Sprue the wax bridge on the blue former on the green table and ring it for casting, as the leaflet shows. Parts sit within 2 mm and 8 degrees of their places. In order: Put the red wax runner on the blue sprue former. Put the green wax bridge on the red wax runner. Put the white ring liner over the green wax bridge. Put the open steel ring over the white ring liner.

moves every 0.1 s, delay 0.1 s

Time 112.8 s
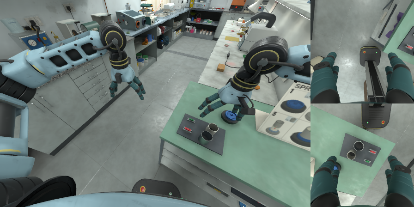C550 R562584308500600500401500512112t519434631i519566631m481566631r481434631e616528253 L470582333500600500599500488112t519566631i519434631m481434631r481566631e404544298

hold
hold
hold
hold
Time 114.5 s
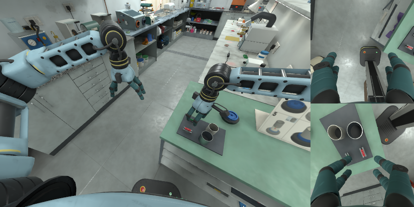C550 R546610318500600499431500427042t519473631i519531632m481531632r481469632e604535274 L470582333500600500599500488112t519566631i519434631m481434631r481566631e404544297

R488547505501479501500t500506500i500489500m500489500r500511500
R494534502t500503500i500494500m500494500r500506500
R497521500t500503499i500496499m500496499r500504499
Rt500508497i500490496m500490496r500510496
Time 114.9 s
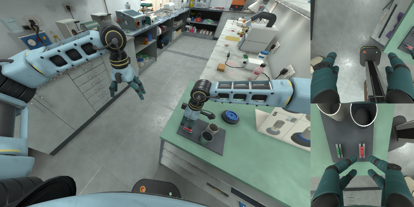C550 R543624320500600499450499413023t519481631i519520632m481520632r481480632e601541279 L470582333500600500599500488112t519566631i519434631m481434631r481566631e404544297

Rt500501500i500498500m500498500r500502500
Rt500498501
hold
hold
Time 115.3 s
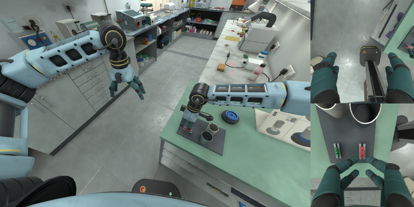C550 R542626320500600500451500413017t519483631i519517631m481517631r481483631e601542279 L470582333500600500599500488112t519566631i519434631m481434631r481566631e404544297

hold
hold
R501499498
hold
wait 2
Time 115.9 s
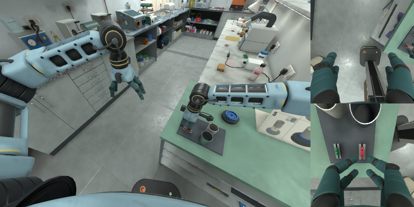C550 R543626320500600500451500413019t519482631i519518631m481518631r481482631e601542279 L470582333500600500599500488112t519566631i519434631m481434631r481566631e404544297

R500499499
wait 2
R500507499
R500515499501500499500
R500521499
R500523498
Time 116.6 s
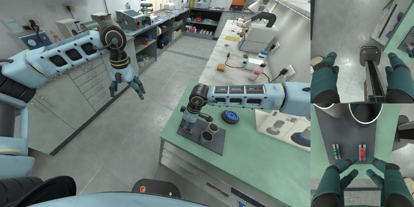C550 R542630320500600500451500413019t519482631i519518631m481518631r481482631e600543280 L470582333500600500599500488112t519566631i519434631m481434631r481566631e404544297

R500521499
R500518498t500501500i500499500m500499500r500501500
R500512499
R500507499
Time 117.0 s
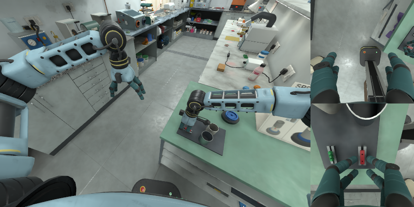C550 R542636320501600500451501413018t519483631i519517631m481517631r481483631e599546281 L470582333500600500599500488112t519566631i519434631m481434631r481566631e404544297

hold
hold
hold
Rt500505500i500494500m500494500r500506500
hold
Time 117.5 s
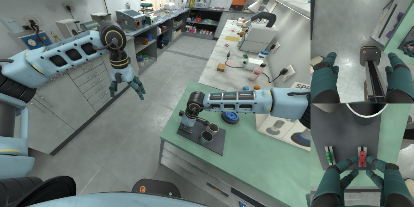C550 R542637320501600501451501413017t519483631i519517631m481517631r481483631e599547281 L470582333500600500599500488112t519566631i519434631m481434631r481566631e404544297

Rt500505500i500494500m500494500r500506500
Rt500500499i500500499m500494500r500506500
Rm500494500r500506500
Rt500499500m500494500r500506500
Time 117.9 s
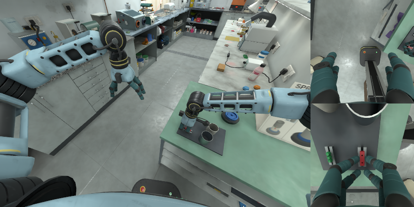C550 R543636320501600501451501413012t519487631i519515632m481509631r481491631e599547281 L470582333500600500599500488112t519566631i519434631m481434631r481566631e404544298

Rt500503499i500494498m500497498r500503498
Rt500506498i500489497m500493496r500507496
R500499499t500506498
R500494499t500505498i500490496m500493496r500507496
